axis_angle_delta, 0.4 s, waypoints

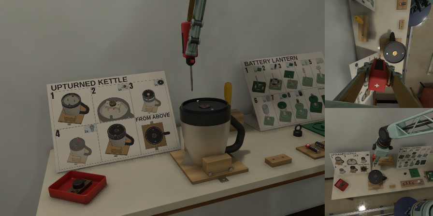R 738 106 1120, 15 15 -98, -72 70 0, 41. Camera 263 846 1194, 61 -74 -29, -79 -62 -7

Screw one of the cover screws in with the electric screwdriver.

position: -3.2 2.3 -0.1; rotation: -0.27 -0.96 0.01 1.3; gripper: 3.2
